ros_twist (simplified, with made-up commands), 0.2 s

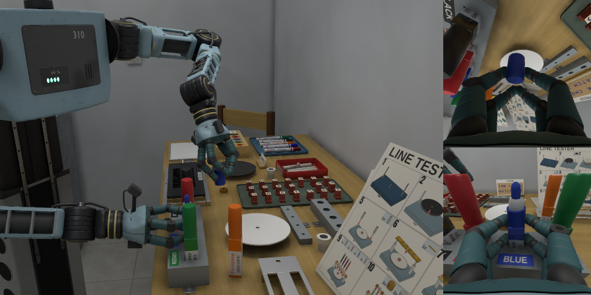R 418 6 82, 77 62 -12, 63 -78 0, 19, tips 18 -18 131, 19 16 131, -19 16 130, -19 -18 130. L 421 177 145, 46 -21 -87, 42 91 0, 17, tips 18 15 129, 19 -19 130, -19 -5 130, -19 3 131. Base. Camera 865 -627 487, -47 84 -29, 88 48 -2

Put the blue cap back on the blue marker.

right_twist: {linear: {x: 0.000, y: 0.000, z: 0.000}, angular: {x: 0.00, y: 0.00, z: 0.00}}
right_gripper: {position: 0.004}
right_thumb: {thumb_x: 0.000, thumb_y: 0.000, thumb_z: 0.000}
right_index: {index_x: 0.000, index_y: 0.000, index_z: 0.000}
right_middle: {middle_x: 0.000, middle_y: 0.000, middle_z: 0.000}
right_ring: {ring_x: 0.000, ring_y: 0.000, ring_z: 0.000}
left_twist: {linear: {x: 0.011, y: -0.186, z: 0.117}, angular: {x: 0.00, y: 0.00, z: 0.00}}
left_gripper: {position: 0.002}
left_thumb: {thumb_x: 0.000, thumb_y: -0.011, thumb_z: -0.011}
left_index: {index_x: 0.000, index_y: 0.005, index_z: -0.030}
left_middle: {middle_x: 0.000, middle_y: 0.006, middle_z: -0.025}
left_ring: {ring_x: 0.000, ring_y: -0.005, ring_z: -0.025}
cmd_vel: {linear: {x: 0.000, y: 0.000}, angular: {z: 0.00}}
